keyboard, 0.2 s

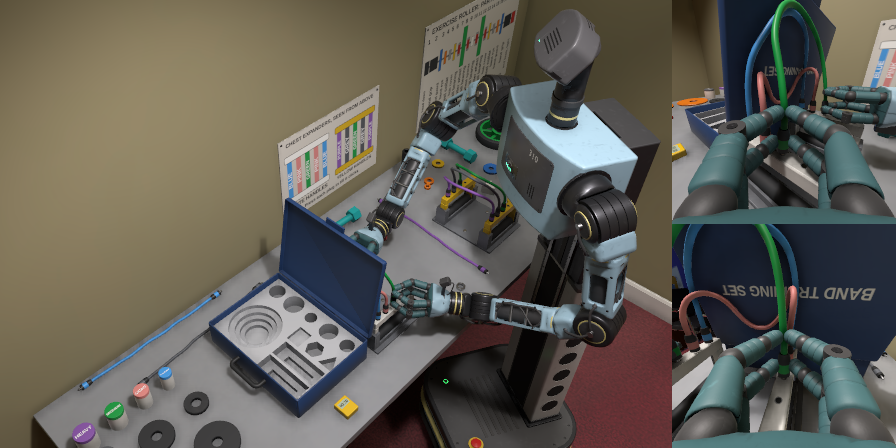R 30 1305 1241, -55 4 -84, -84 -2 55, 0, tips 18 -8 132, 19 8 132, -19 12 131, -19 -12 131. L 151 1306 1125, -99 -5 12, 12 -3 99, 0, tips 19 9 131, 19 -7 132, -19 -13 130, -19 11 131. Base. Camera 1447, 0 68 73, 100 0 0

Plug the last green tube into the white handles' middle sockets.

R> f4 x1 L> f3 x1
